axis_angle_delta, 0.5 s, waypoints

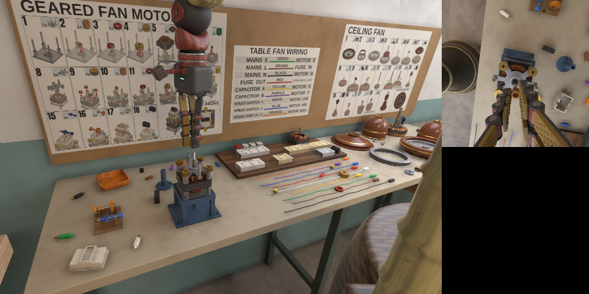R 394 434 225, -1 0 -100, 78 62 -1, 12. Camera -174 368 459, 91 -1 -41, 1 -100 4

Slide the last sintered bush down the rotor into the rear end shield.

position: -0.1 -0.2 -0.7; rotation: -0.01 -0.02 -1.00 1.5; gripper: 0.0
